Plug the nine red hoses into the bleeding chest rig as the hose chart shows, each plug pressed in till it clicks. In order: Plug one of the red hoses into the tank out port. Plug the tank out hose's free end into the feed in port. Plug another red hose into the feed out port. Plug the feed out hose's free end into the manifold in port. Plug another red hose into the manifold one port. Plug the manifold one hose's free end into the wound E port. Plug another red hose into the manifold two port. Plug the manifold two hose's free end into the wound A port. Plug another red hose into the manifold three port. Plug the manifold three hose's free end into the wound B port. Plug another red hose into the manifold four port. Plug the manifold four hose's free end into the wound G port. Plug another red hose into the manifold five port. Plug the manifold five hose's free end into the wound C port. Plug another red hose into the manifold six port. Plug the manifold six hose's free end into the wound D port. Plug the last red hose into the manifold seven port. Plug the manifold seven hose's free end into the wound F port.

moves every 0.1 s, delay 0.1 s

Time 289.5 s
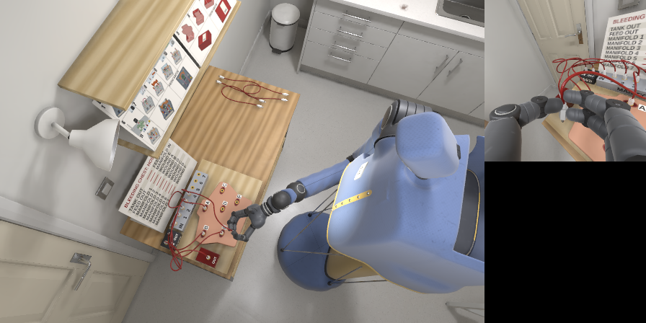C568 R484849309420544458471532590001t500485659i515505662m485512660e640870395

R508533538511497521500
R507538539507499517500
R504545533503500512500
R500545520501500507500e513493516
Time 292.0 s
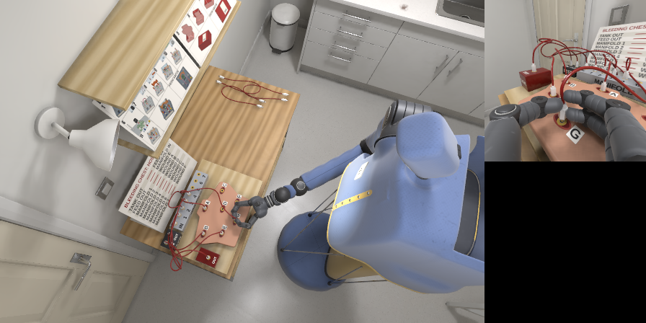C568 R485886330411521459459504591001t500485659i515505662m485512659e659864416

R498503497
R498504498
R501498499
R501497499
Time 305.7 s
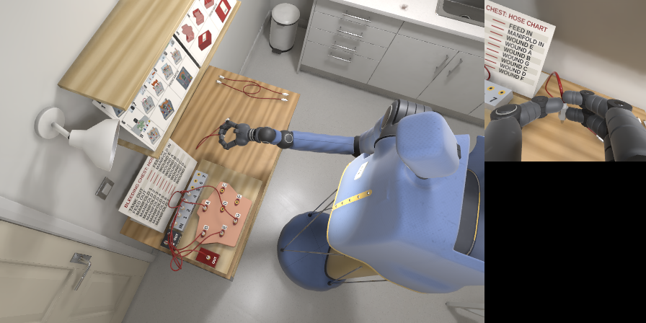C568 R466854428414545522513478597000t500485660i515505658m485511660e647865418

R477504452495479507500e491494521
R476506452494479508500e486494521
R475509454493479507500
R473511455492480508500
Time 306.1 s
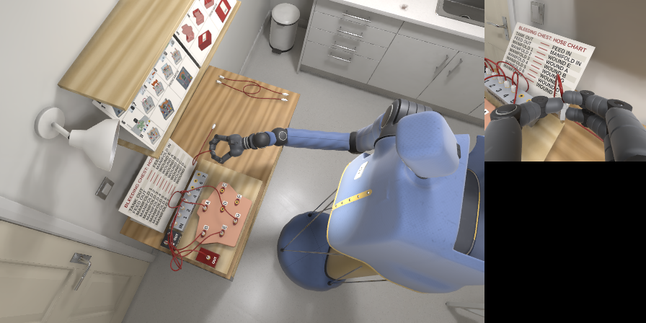C568 R456855409407538496490484598000t500485660i515505658m485511660e642864423

R471514455492481508500
R469516456492484507500
R466517456492488506500
R466521457495492504500
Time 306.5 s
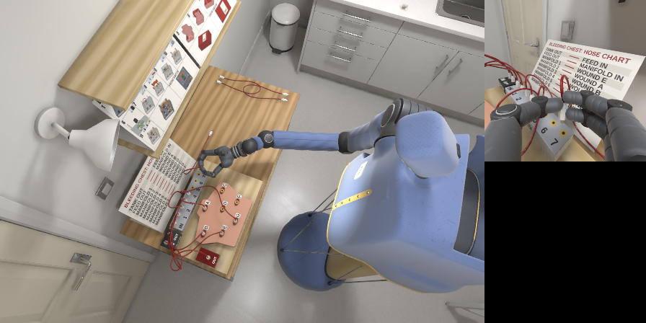C568 R441862386409524467464493593000t500485660i515505658m485511660e630864423

R467523460497495503500
R475526472
R486528486e486501491
R494522495
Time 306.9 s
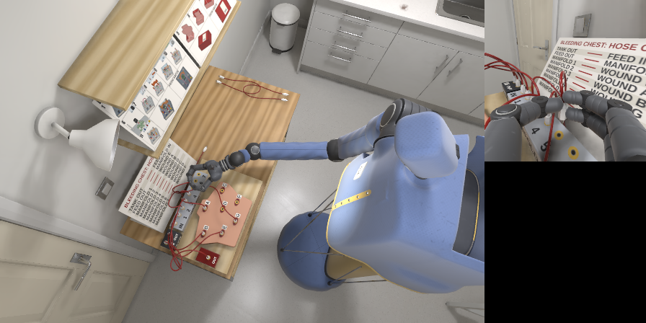C568 R429872371410518460459495591000t500485660i515505658m485511660e616866413

R498512498
R499505499500500500500t500513492i500495497m500488495
Rt500509495i500497499m500491497
Rt500508495i500499499m500492497
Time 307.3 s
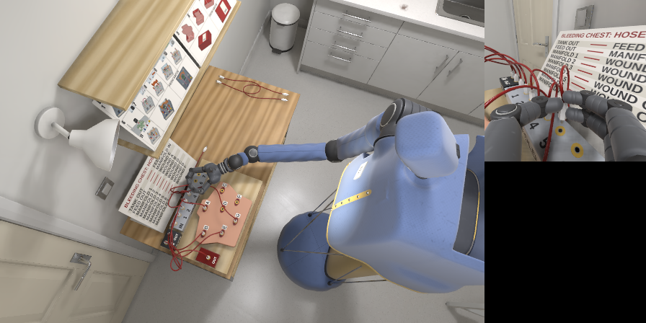C568 R427877371410518460459495591000t500485660i515505658m485511661e614866412

Ri500498499
hold
hold
R502499499
R503499499
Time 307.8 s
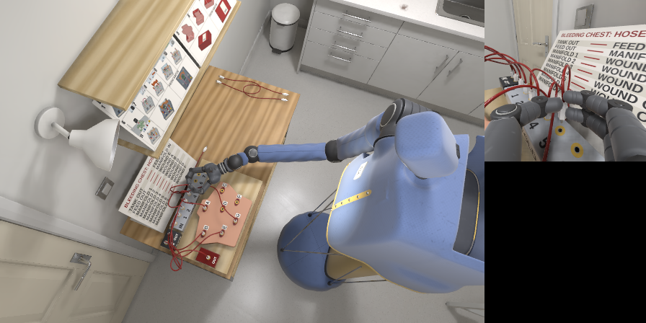C568 R427877371410518460459495591001t500485661i515506659m485511661e614866412

R504499500
R504499500
R504499500
R505499500
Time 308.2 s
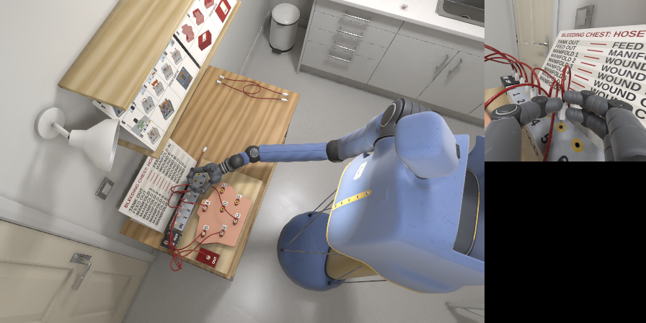C568 R429878371410518460459495591001t500485661i515506659m485511661e616866412

R505499500
R504499500
R503499500
R501501499
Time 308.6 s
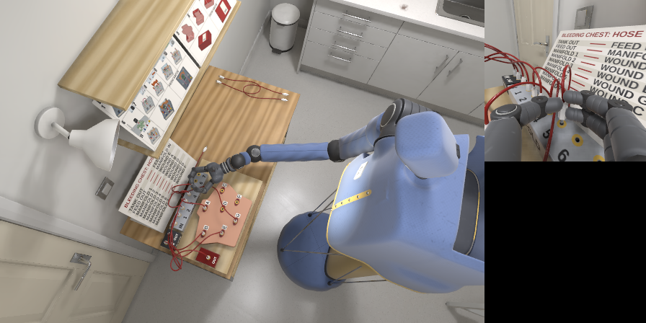C568 R430878372410518460459495591001t500485661i515506659m485511661e617866413

R499503498
R497503498
R497503498
R498503498
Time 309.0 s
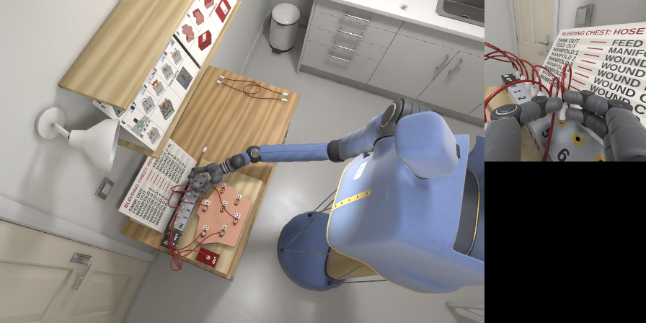C568 R430879372410518460459495591001t500485661i515506659m485511661e617866412

R498503497
R497503497
R498503498
R501499499t500510494i500496498m500491496
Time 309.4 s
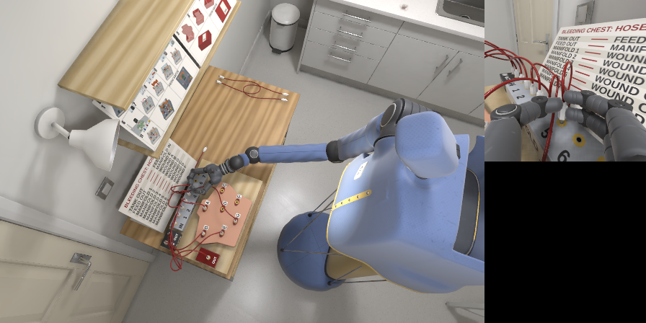C568 R429881371410518460459495591001t500485660i515506659m485511661e616866412

R501498499
hold
hold
hold
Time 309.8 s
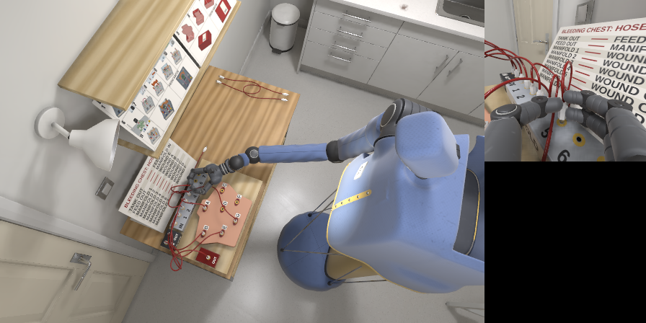C568 R429881371410519460459496591001t500485661i515506659m485511661e616866412

hold
hold
hold
hold
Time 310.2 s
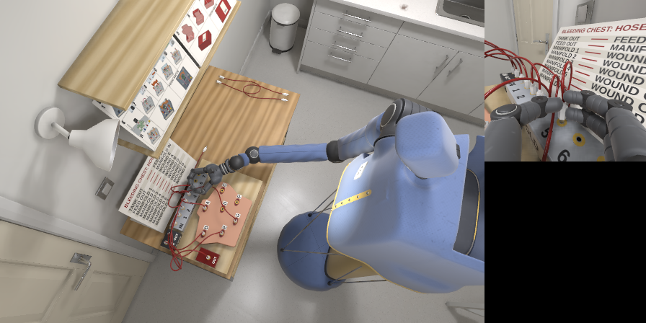C568 R429881371410519460459496591001t500485661i515506659m485511661e616866412

R500501499500500502500
R501504499499500504500
R502507500498500504500t500512493i500495497m500490496
R502508500498500504500t500513492i500494496m500489495
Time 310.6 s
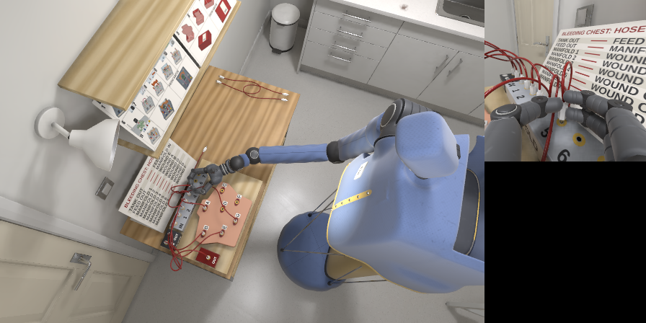C568 R429881371410515460459495591001t500485661i515506660m485511661e616866411

R502509500499500504500t500514491i500493495m500488494
R502510500499500504500t500515490i500492495m500487493
R502511500499500503500
R502510500499500502500m500487494
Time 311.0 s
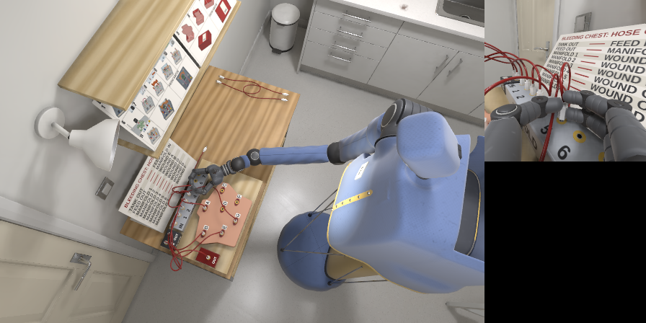C568 R429882372409509459459495591000t500485660i515505659m485511661e617867410

R502510500
R502511500500500501500
R501508499499500502500
R501509499
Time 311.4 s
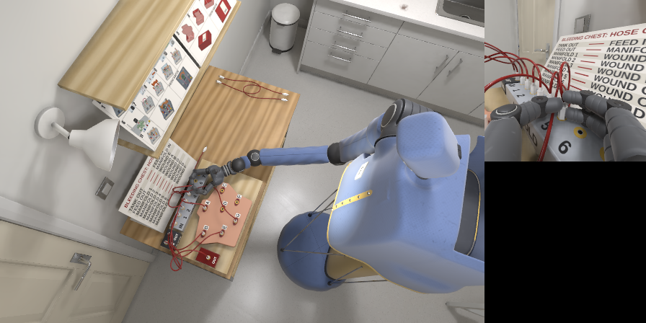C568 R430883372409505459459495591000t500485660i515505659m485511661e618867409

R501509499500500501500
hold
hold
R502500499t500514491i500495496m500488494
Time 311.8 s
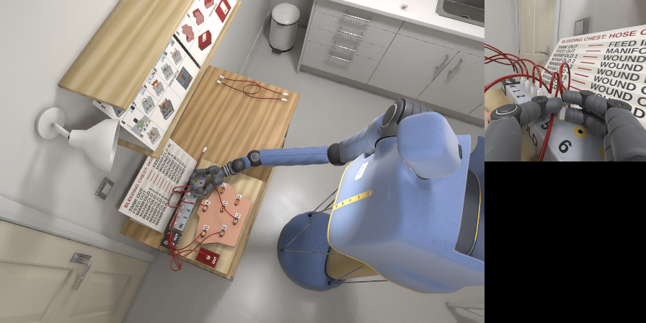C568 R430883372409503459459495591000t500485660i515505659m485511661e617867408

R503500499t500506495i500503499m500496497
R503501499500501501500t500496498i500513501m500507499
Rt500490500i500517501m500512500
Rt500489501i500515501m500513500
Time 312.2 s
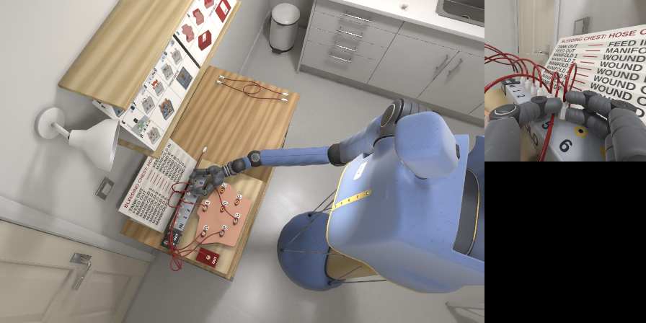C568 R430884372408503460460495591007t500483659i515512659m485514660e619867408

Rt500493499i500508500m500508500
R503498500t500498499i500503500m500503500
R508495501
R517490506m500499500
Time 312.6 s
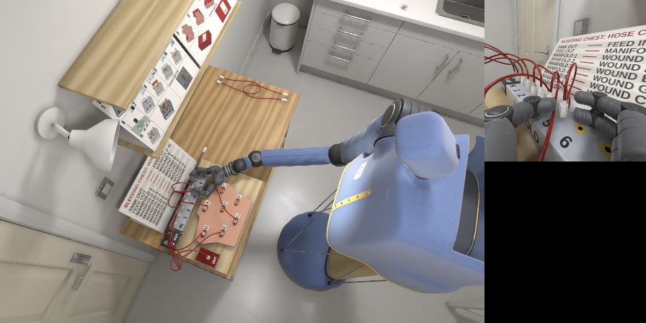C568 R431883372408503460460495591027t500474659i515523660m485524660e620868408

R528486511
R540486516
R549485520
R552483521
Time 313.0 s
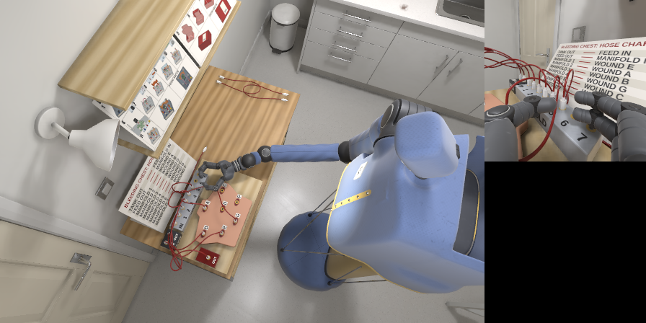C568 R446878379408504460460495592026t500475659i515523660m485523660e632867412

R550481520501500500500
R541486516508504497500e545490514
R531493513515510494500e539493504
R520501505519513491500e527499489
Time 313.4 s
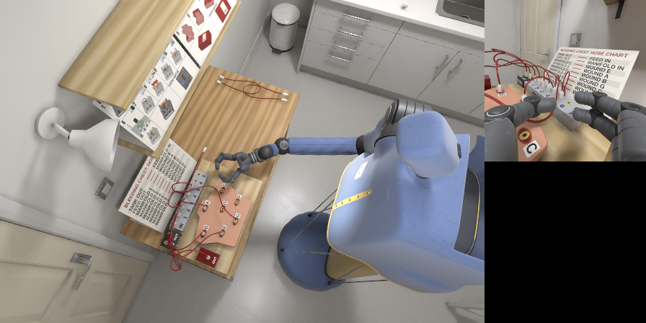C568 R464872387407508463462491592026t500475659i515523660m485523660e653864419

R510504500521513490500e513504477
R500502497522513488500e498508469
R495500495522512486500
R490495495521510485500
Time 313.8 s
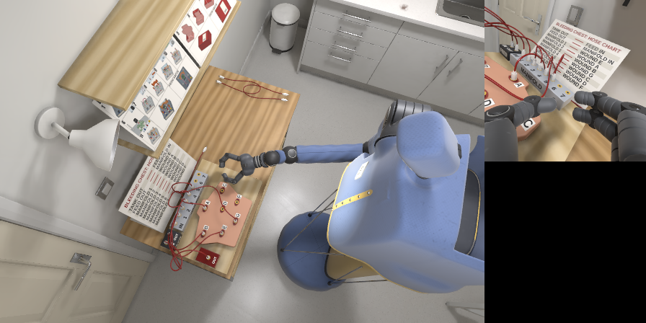C568 R469874389406533490478464591026t500475659i515523660m485523660e660865411

R486492497520508483500
R481491500518506481500
R478491502516504480500
R478493505512501480500e431501502
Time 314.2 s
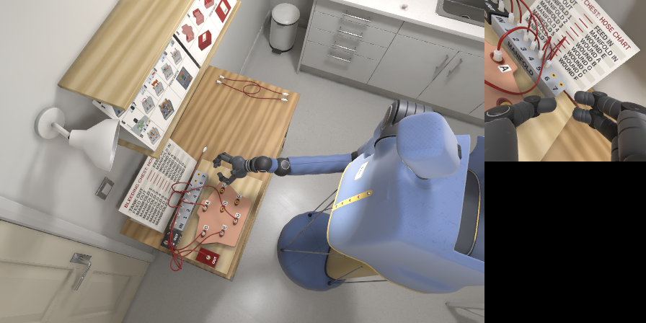C568 R463872389415552508476447581026t500475659i515523660m485523660e644869399

R478494508509499479500e430497508
R478497512508498479500e428491518
R476501518506495477500e429487521
R475505525504493474500e430485512
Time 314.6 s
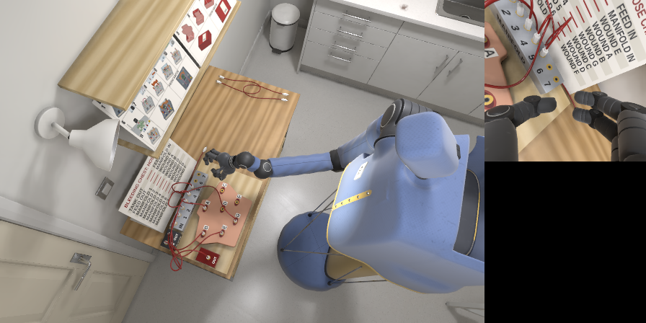C568 R453871395435574517456446571026t500475659i515523660m485523660e617869401

R477509531501492473500
R481514531498492474500
R485519533496492475500
R487522535495492477500
